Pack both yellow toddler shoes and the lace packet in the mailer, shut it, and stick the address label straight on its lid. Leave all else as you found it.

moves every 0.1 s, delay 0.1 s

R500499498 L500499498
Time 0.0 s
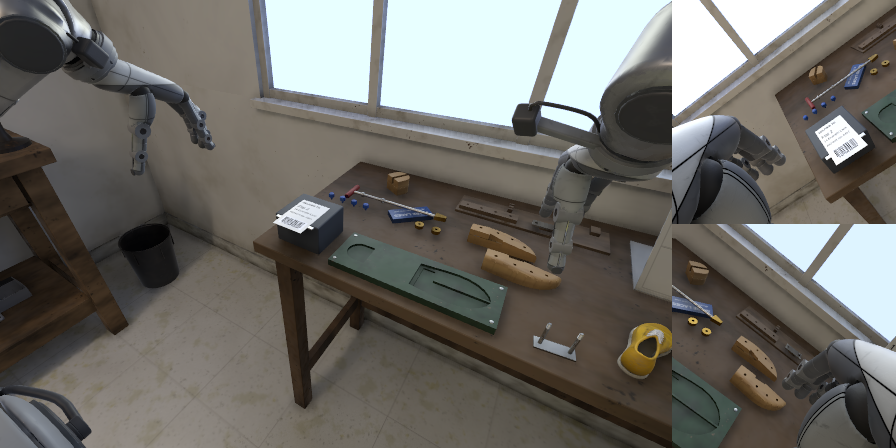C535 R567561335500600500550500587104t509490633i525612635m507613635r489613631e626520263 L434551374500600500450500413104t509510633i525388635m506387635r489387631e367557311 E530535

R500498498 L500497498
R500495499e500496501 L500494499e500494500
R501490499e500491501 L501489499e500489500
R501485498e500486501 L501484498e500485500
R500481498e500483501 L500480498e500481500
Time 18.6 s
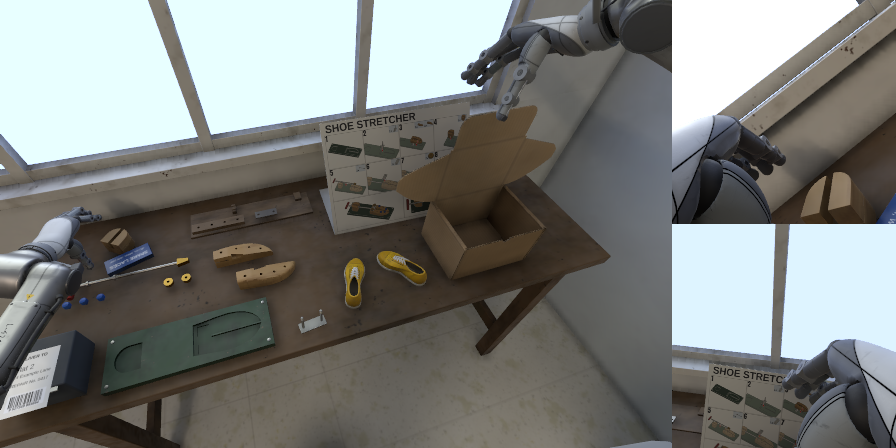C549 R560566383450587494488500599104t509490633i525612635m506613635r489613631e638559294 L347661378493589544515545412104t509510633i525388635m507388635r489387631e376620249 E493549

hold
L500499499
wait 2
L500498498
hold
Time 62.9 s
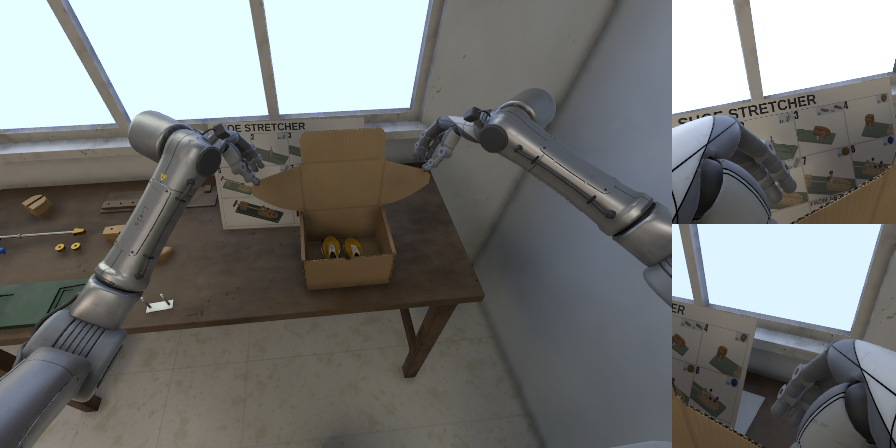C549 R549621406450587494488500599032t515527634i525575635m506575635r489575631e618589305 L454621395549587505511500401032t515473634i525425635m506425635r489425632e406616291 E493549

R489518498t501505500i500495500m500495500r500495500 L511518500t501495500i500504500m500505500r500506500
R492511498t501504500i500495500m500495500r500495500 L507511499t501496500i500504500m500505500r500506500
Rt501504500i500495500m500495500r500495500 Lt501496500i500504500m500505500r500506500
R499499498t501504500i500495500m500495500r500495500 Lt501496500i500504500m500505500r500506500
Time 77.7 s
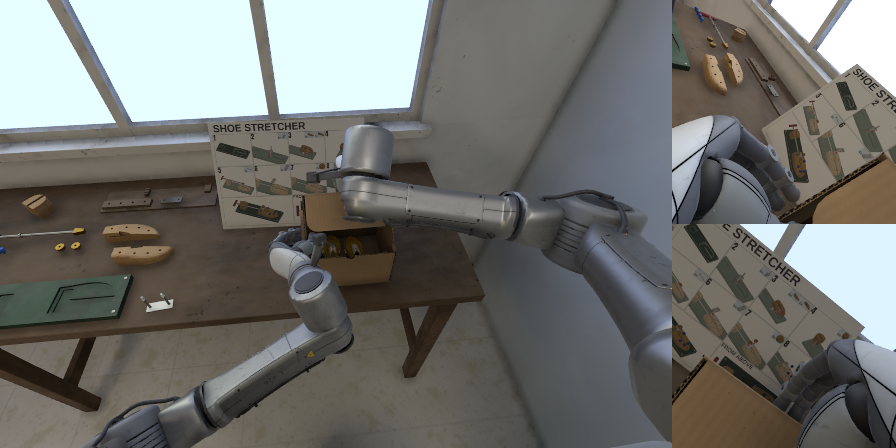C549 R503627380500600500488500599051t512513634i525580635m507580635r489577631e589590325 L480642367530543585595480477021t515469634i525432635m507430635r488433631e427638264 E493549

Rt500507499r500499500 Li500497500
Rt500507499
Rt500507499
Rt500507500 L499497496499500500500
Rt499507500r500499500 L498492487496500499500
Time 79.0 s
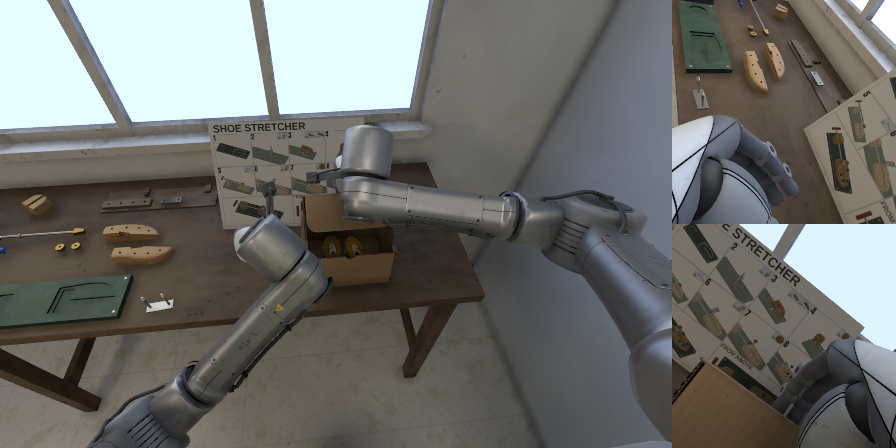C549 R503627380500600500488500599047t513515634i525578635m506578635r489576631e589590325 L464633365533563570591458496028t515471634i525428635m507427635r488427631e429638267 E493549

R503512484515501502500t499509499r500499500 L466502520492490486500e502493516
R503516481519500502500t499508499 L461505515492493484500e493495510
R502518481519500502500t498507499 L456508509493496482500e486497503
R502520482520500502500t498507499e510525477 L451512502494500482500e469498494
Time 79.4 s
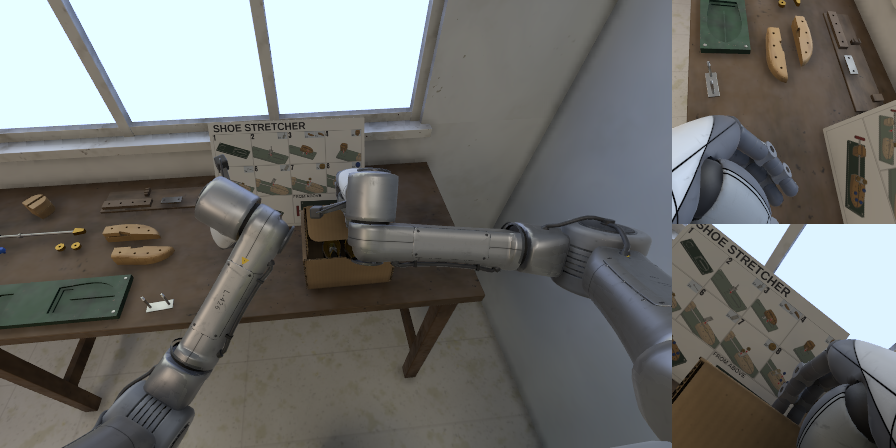C549 R504632375498598521489478597045t513516634i525577635m506577635r489575631e593597319 L450635373539564567579439512028t515471634i525428635m507427635r488427631e430635272 E493549

R501522483520500503500t498507499e508525476 L449514496496503482500e459499488
R501523484520500502500t498507499r500499500 L448515494497505481500e462499485
R501522486516500502500t498506499 L448515493497505481500e469498486
R501517490t497506499 L448516493496505481500
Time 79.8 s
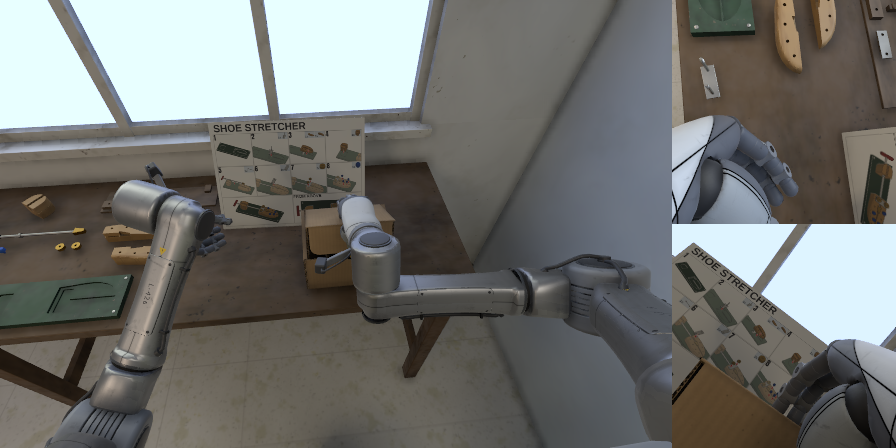C549 R504640370495588547490453587044t513517634i525577635m506577635r489575631e597607310 L431641372558554561560421513028t515471634i525428635m507427635r488427631e417635267 E493549

R501510494499500500500t497506499 L448517493496505482500
R501502497490500499500t497506499 L449517493497505482500
R501499497484500498500t497506499 L449517493497505482500
R501500495481500498500t497506500i499496500m500495499r500499500 L449517493496505481500
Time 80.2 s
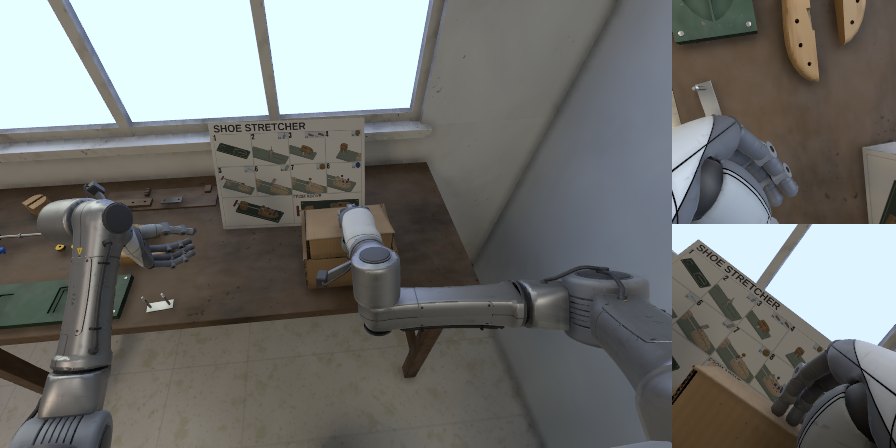C549 R505643368495590543490457590042t513519633i525576635m506578635r489574631e597610307 L410648369575539553538408514028t515471634i525428635m507427635r488427631e406633264 E493549

R500504493480500498500t500506500m500496500e497489512 L451515493496504482500
R501510492481500498500t500504500e497490511 L458512494497503485500
R501513493484500498500t500499500i501504500m500501500r500503500 L469509495498503489500
R502517494488500498500t500500501i501504501 L484505497
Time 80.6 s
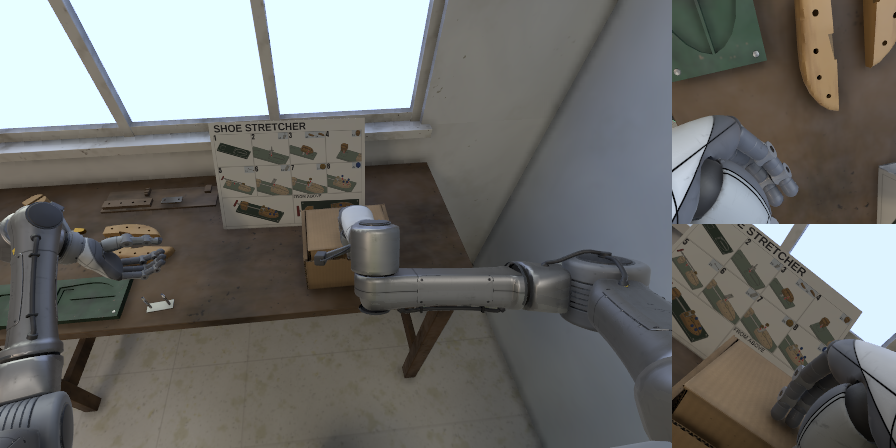C549 R505647365498598518489482598033t514525633i524573635m506576636r489574631e596606311 L392654367586521547515403517028t515471634i525428635m507427635r488427631e396627267 E493549

R502515497493500499500r500503500 L496500498500500499500
R502509498
hold
Ri499499499
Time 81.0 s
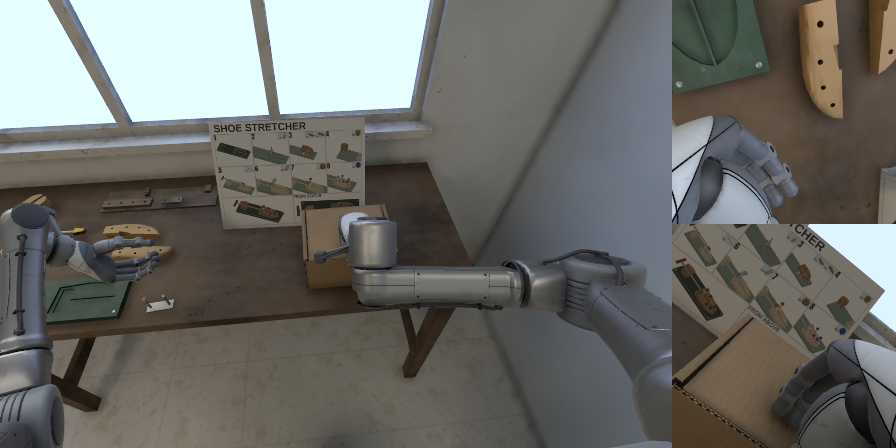C549 R505652363499600509489491599036t514525634i525577636m506577635r489577631e595606311 L389655366587519546512402517028t515471634i525428635m507427635r488427631e393625268 E493549

hold
R501491499
R501478499
R508467502499497500500
R518463506498492499500e522470510
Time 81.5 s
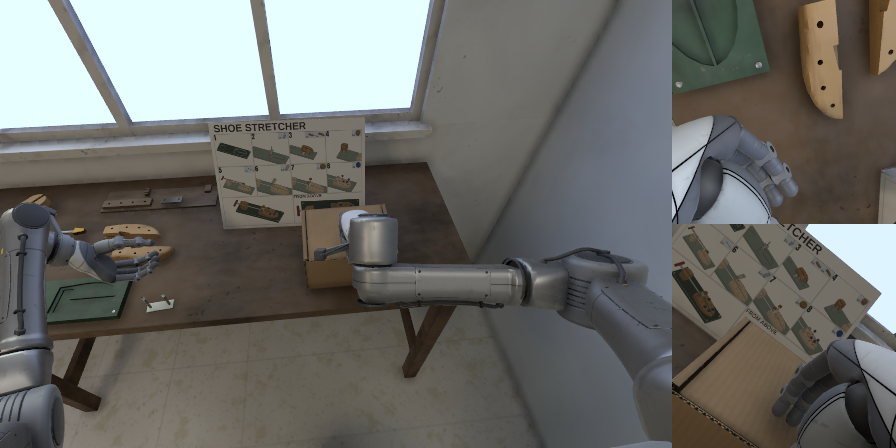C549 R505648363499600509489491599036t514525634i524576635m506577635r489577631e596605312 L390655366587519546512402517028t515471634i525428635m507427635r488427631e393625268 E493549

R530467510496488498500e535461506
R537476512495485498500e540459500
R541482513494483499500e542458494
R541483513494483499500
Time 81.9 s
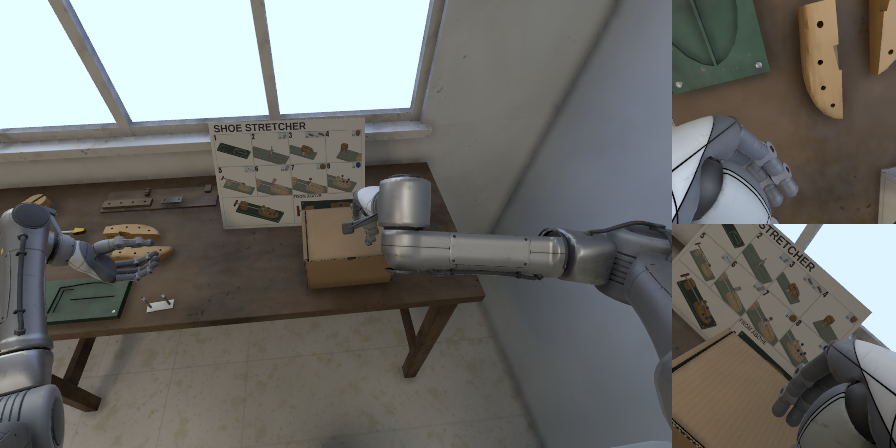C549 R516636367501600504474496596036t514525634i524576635m506577635r489577631e608592314 L390655366587519546512402517028t515471634i525428635m507427635r488427631e393625268 E493549

R541483513495483498500
R540484514495483498500
R537485513495485499500
R531487510496487499500 L500499499
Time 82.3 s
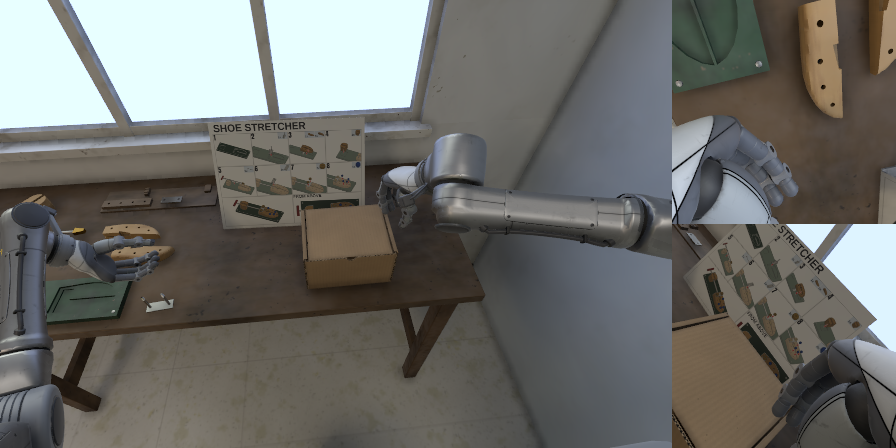C549 R532629372504600497451504587036t514525634i524576635m506577635r489577631e622574310 L389654366587519546512402517028t515471634i525428635m507427635r488427631e393625268 E493549

R521491506497492499500
R510495503
R502498500500499500500
hold
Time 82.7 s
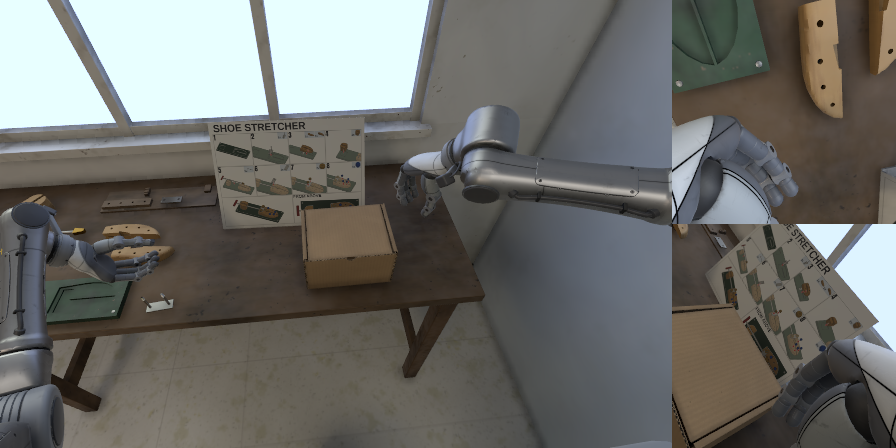C549 R541626375505600493440509580036t514525634i524576635m506577635r489577631e627565308 L389654366587519546512402517028t515471634i525428635m507427635r488427631e392625268 E493549

R500500499500500500500
hold
hold
B500502500
B498508501
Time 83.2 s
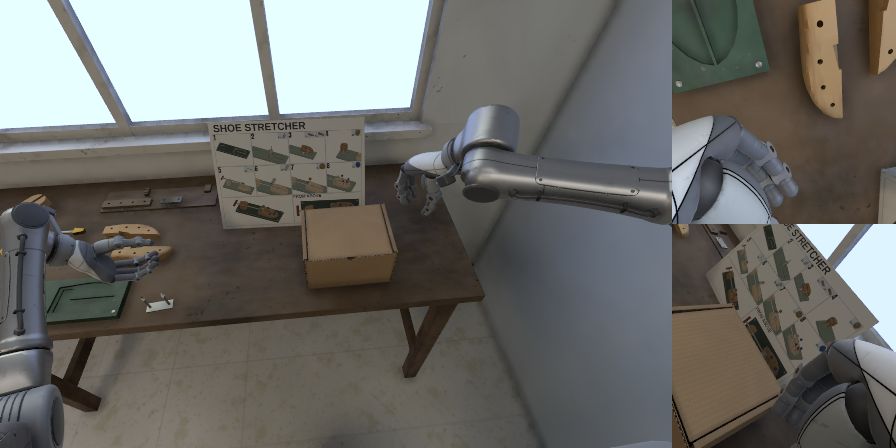C549 R541626375505600493440509580036t514525634i524576635m506577635r489577631e627565308 L389654366587519546512402517028t515471634i525428635m507427635r488427631e392625268 E493549

B497517503
B495526504
B493535505
B491542506
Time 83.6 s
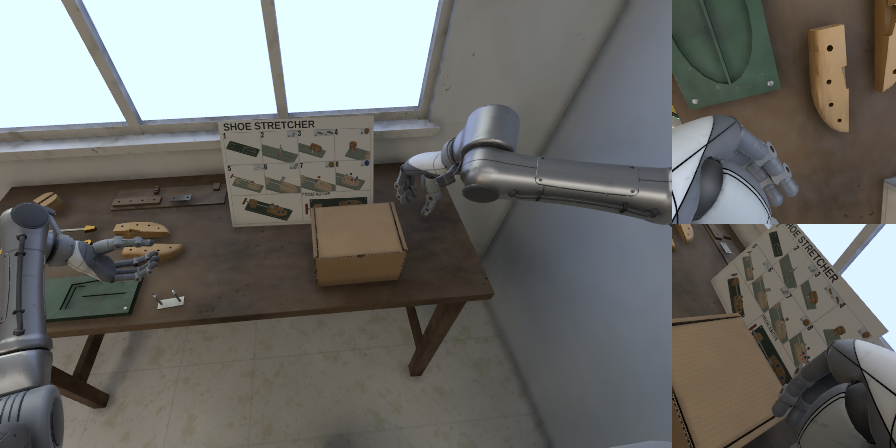C549 R540626375505600493440509580036t514525634i524576635m506577635r489577631e627565308 L389654366587519546513402517028t515471634i525428635m507427635r488427631e393624268 E493549

B491549507
B490556507
B488561508
B487565509
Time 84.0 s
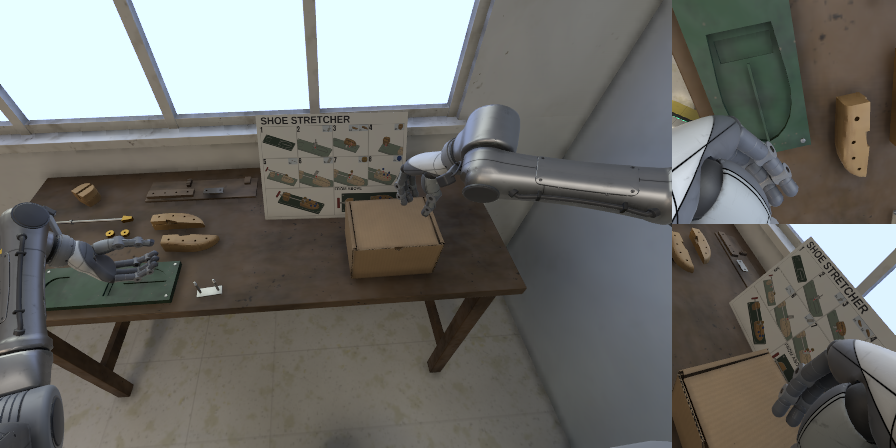C549 R541626375505600493440509580036t514525634i524576635m506577635r489577631e629565309 L389654366587519546513402517028t515471634i525428635m507427635r488427631e395625269 E493549

B486569510
B486572510
B486573510
B486573510
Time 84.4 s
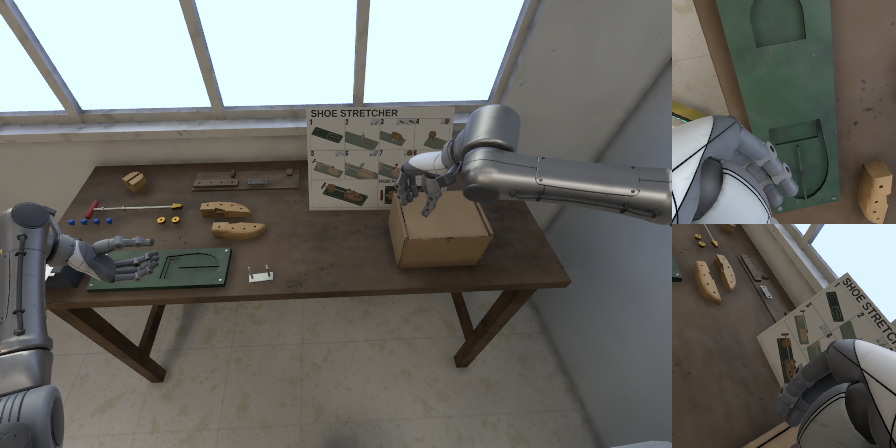C549 R541626375505600493440509580036t514525634i524576635m506577635r489577631e631565309 L389654366587519546513402517028t515471634i525428635m507427635r488427631e396625269 E493549

B486572510
B486570510
B486567510
B487562509
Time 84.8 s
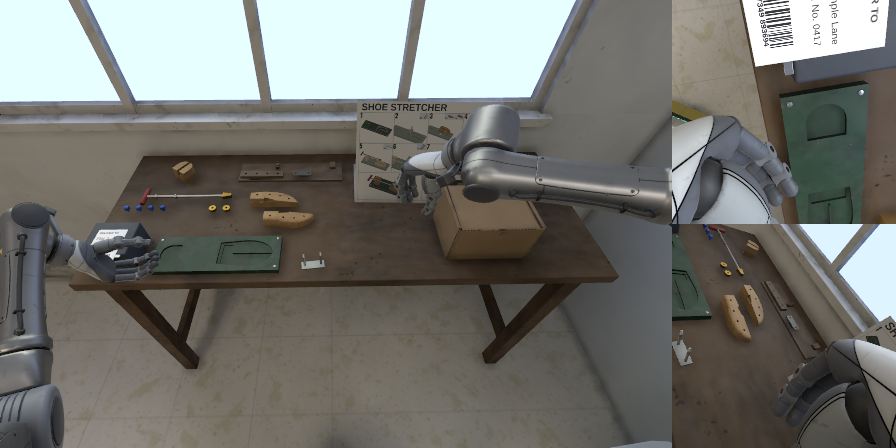C549 R541626375505600493440509580036t514525634i524576635m506577635r489577631e631565309 L390655366587519546512402517028t515471634i525428635m507427635r488427631e396625269 E493549

B489558508
B490552507
B491545506
B493537505
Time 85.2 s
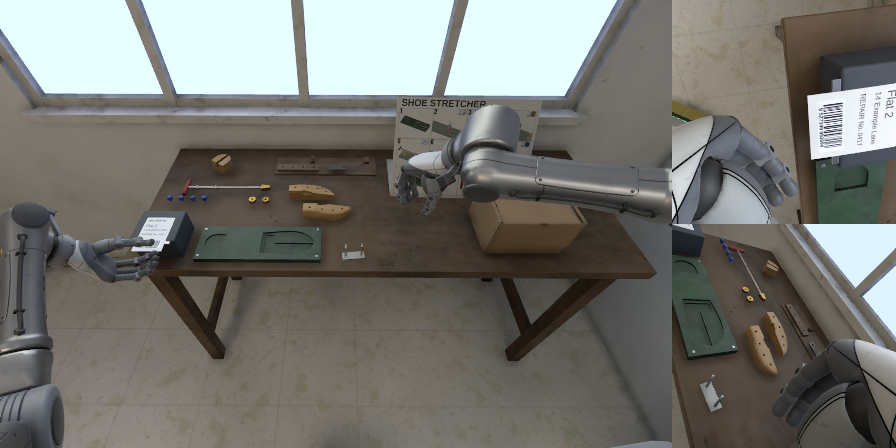C549 R541626376506600493440509580036t514525634i524576635m506577635r489577631e630565309 L390655366587519546512402517028t515471634i525428635m507427635r488427631e396624269 E493549

B495529504
B496520503
R503500499 B498512502
hold
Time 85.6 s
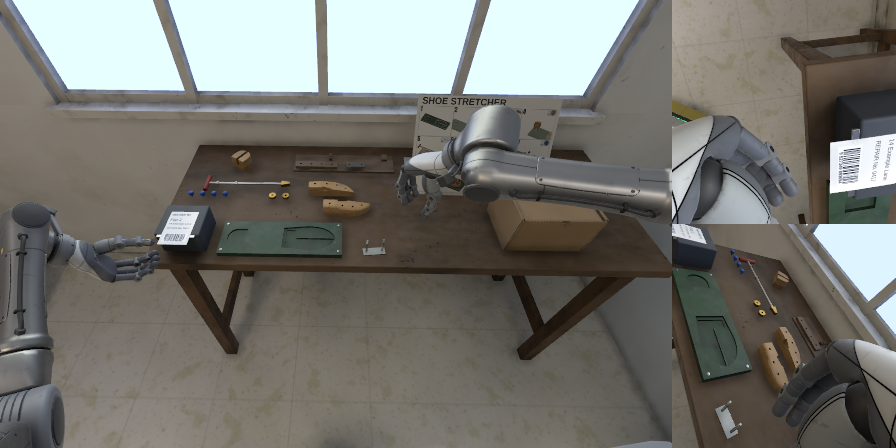C549 R542626376506600493440509580036t514525634i524576635m506577635r489577631e629565308 L390655366587519546512402517028t515471634i525428635m507427635r488427631e394625269 E493549

hold
hold
hold
hold
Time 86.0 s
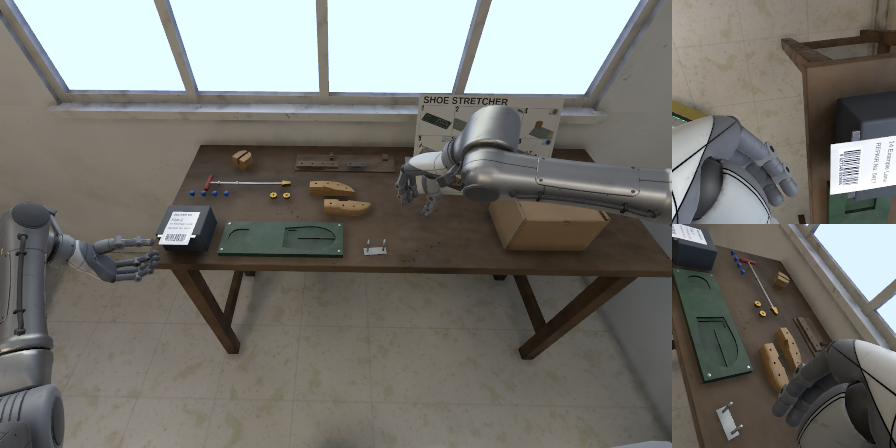C549 R541626375505600493440509580036t514525634i524576635m506577635r489577631e626565308 L389654366587519546513402517028t515471634i525428635m507427635r488427631e392625268 E493549

hold
hold
hold
hold
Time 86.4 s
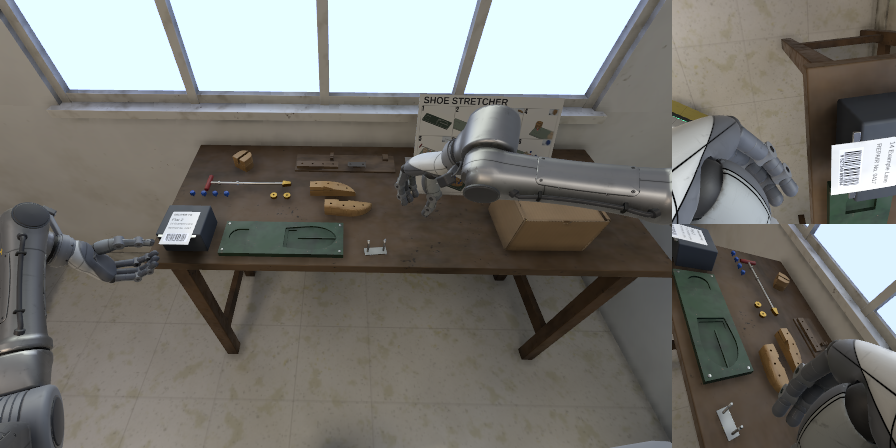C549 R541626375505600493440509580036t514525634i524576635m506577635r489577631e627565308 L389655366587519546512402517028t515471634i525428635m507427635r488427631e393625268 E493549

Rt501504499i501499500m500497500r500497500 L502511505
Rt501506499i501497500m500495500r500495500 L504524511
Rt501505500r500495500 L506530516
Ri500497500m500495500r500495500 L505528520
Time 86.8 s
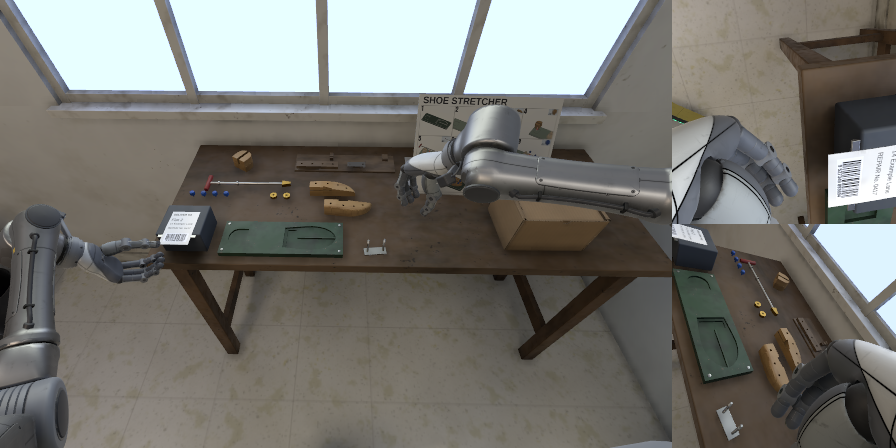C549 R541626375505600493440509580029t515529634i525574635m506573635r489574631e627565308 L390661369587519546512402517028t515471634i525428635m507427635r488427631e393624271 E493549

Rt500502500i500497500m500495500r500495500 L504518523
Rt501503500i500496500m500495500r500495500 L502507524
Rt501504500m500495500r500495500 L501500522
Ri500496500m500495500r500495500 L500498518
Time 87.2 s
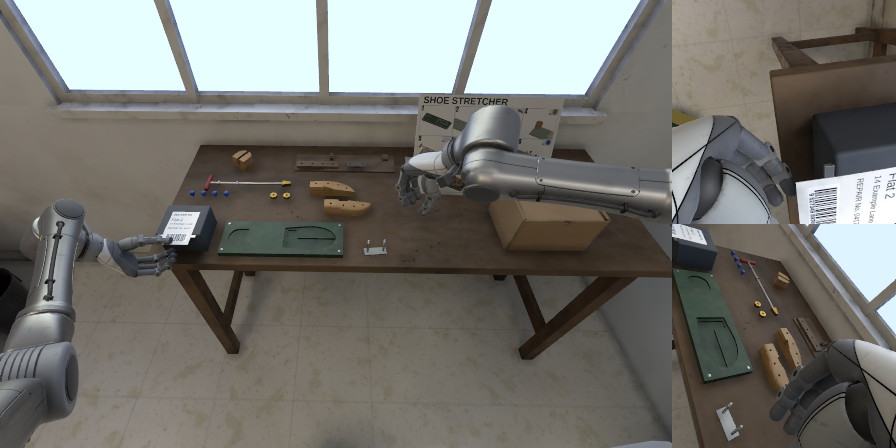C549 R541626375505600493440509580020t516532634i525570635m506567635r489567631e627565308 L392667379587518546512402517028t515471634i525428635m507427635r488427631e395618281 E493549

Rt501503500i500496500m500495500r500495500 L500498510
Rt501504500m500495500r500495500
Ri500496500m500495500r500495500
Rt501504500i500496500m500495500r500495500 L501499499
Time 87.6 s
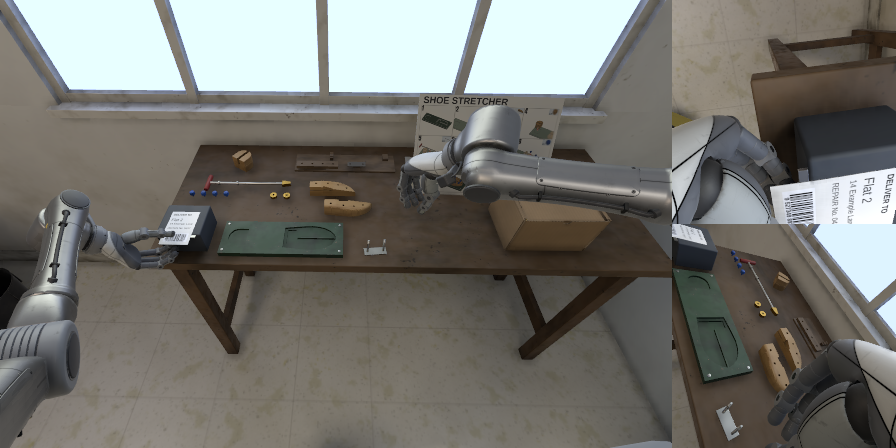C549 R541626375505600493440509580011t516537634i525566635m506561635r489561632e627565308 L391667383587519546512402517028t515471634i525428635m507427635r488427631e395613287 E493549

Rt501504500i500496500m500495500r500495500
Ri500496500m500496500
Rt501504500i500496500
Ri500496500
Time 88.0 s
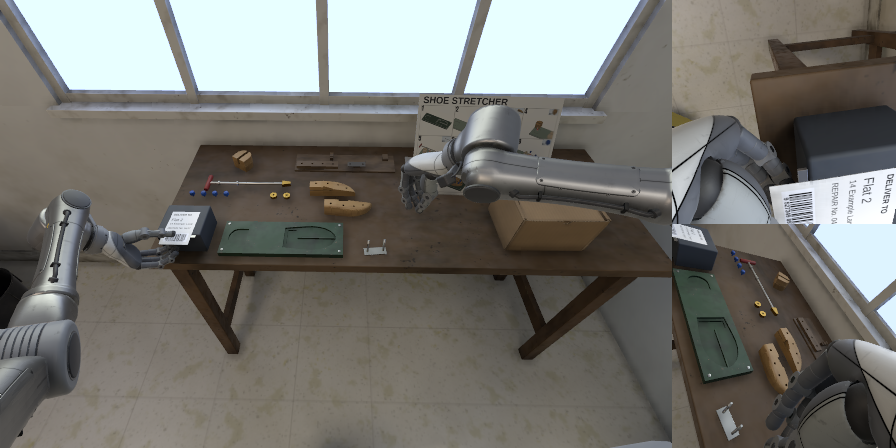C549 R541626375505600493440509580001t517541634i525561635m506555635r489556632e627565308 L392667383587519546512402517028t515471634i525428635m507427635r488427631e395613287 E493549

Rt501504500i499496500 Lt501496500i500504500m500503500r500503500
Rt500502500 Lt501494500i500505500m500505500r500504500
Rt500503499i499498499m500499499 Li500505500m500505500r500504500
Rt501509497i499496498m500497498 Lt501496500i500505500m500505500r500504500
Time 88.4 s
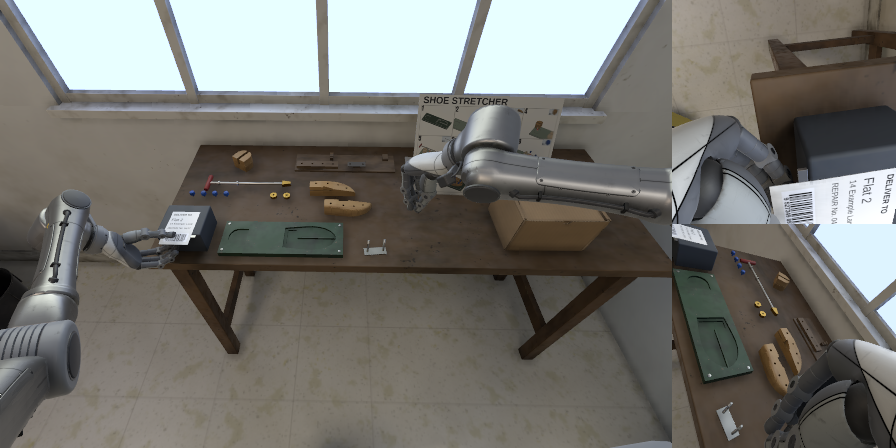C549 R541626375505600493440509580000t517544634i525557635m506555635r489555632e627565308 L392667383587519546512402517020t516467634i525432635m507431635r488430631e395613287 E493549

Rt501513495i499493497m500496498 Lt501496500i500505500m500505500r500504500
Rt500505499i500498500m500499500 Li500505500m500505500r500504500
Rt500501500i500499500 Lt501496500i500506500m500505500r500504500
Lt501496500i500506500m500505500r500504500
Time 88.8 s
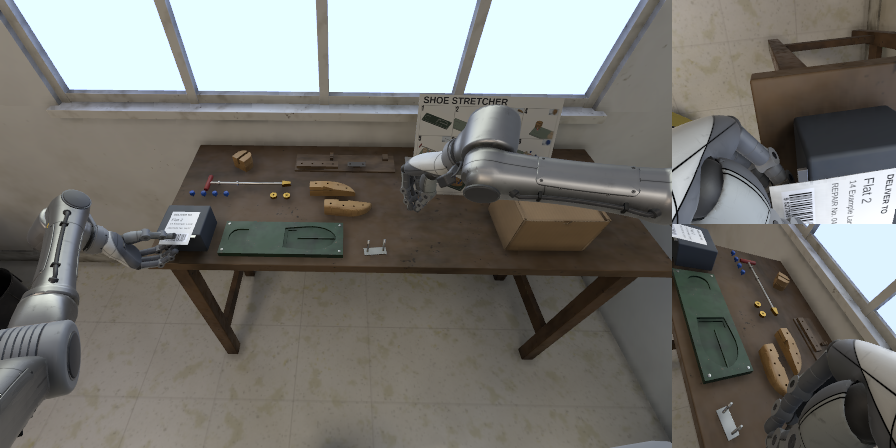C549 R541626375505600493440509580000t518546634i525557635m507554635r489555632e627565308 L392667383587519546512402517009t516463634i525438636m507437635r488435631e395613287 E493549

Rt500502499 Lt501496500i500506500m500505500r500504500
Lt501496500m500505500r500504500
Lt501496500i500501499m500505500r500504500
Lt500499500i500502499m500501500r500505500
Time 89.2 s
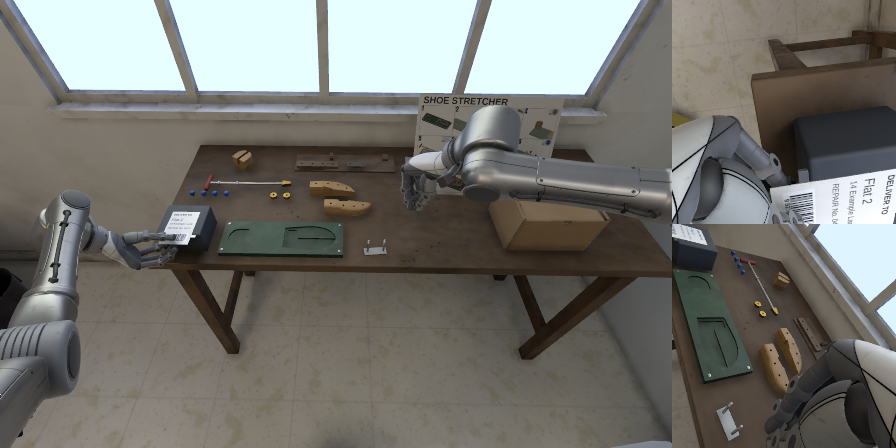C549 R541626375505600493440509580000t518545634i525557635m506554635r489555632e627565308 L392668383587519546512402517000t517459634i525442636m507443636r488440631e395613287 E493549

Lt501492497i499508497m500501498r500507500
Lt502484494i497512496m499503498r500506500
Lt502480491i496515494m499507496
Lt502482492
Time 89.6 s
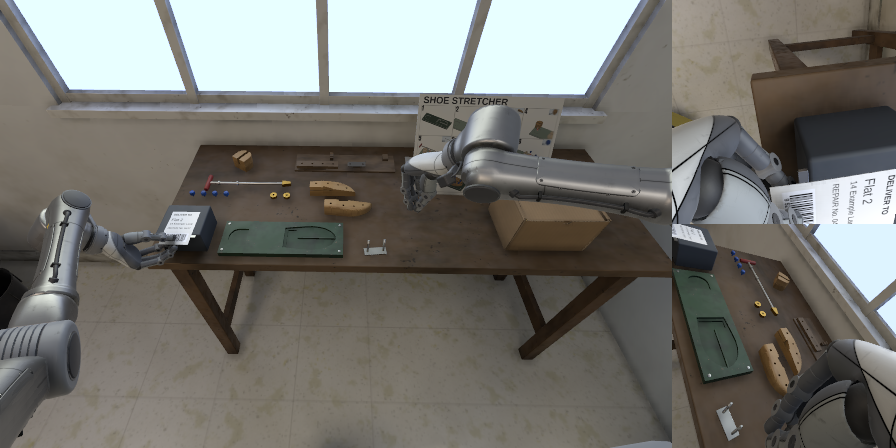C549 R541626375505600493440509580000t518545634i525557635m506554635r489555632e627565308 L392668383587519546512402517000t517456634i525444636m506442636r488448631e395613287 E493549

Lt501482493i498513495m500509496
Lt501483493m500508496
Lt501482493i498512495
Lt501482492
Lt501482492
L500496495t501482492
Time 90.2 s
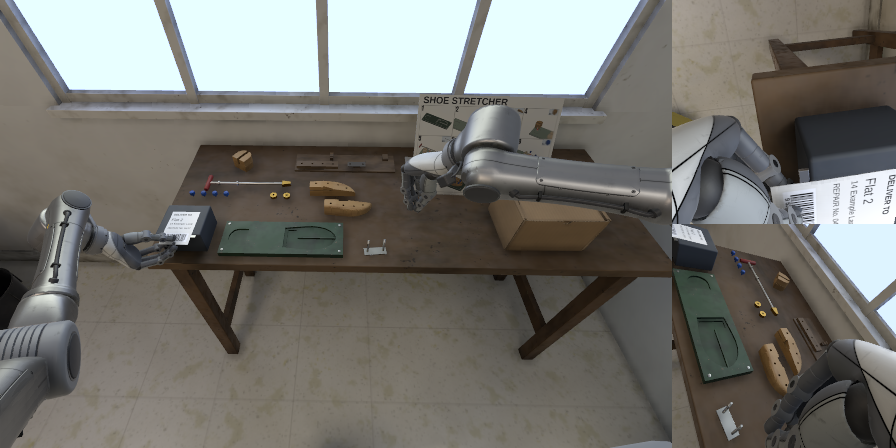C549 R541626375505600493440509580000t518545634i525557635m506554635r489555632e627565308 L392668383587519546512402517000t518456633i524445635m507443635r488448631e395613287 E493549

L500494486t501482493
L500492477500500500500t501483493
L500492472t500483493
L500491473t500483493
